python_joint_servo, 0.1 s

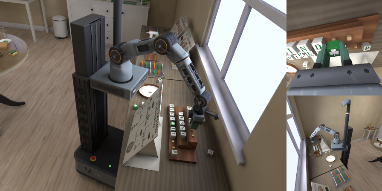R joints 12 55 81 0 44 -31, 583 -110 140, -1 1 -100, 31 -95 -1, 27. Torso joints 589. Base. Camera 568 -1042 959, -25 76 -60, 92 38 10
arm.servo_j([0.210, 0.955, 1.419, 0.007, 0.774, -0.535])
arm.gripper.move(0.027)
torso.move(0.589)
base.move(0.000, 0.000, 0.000)

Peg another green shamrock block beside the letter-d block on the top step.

arm.servo_j([0.209, 0.977, 1.419, 0.008, 0.752, -0.535])
arm.gripper.move(0.019)
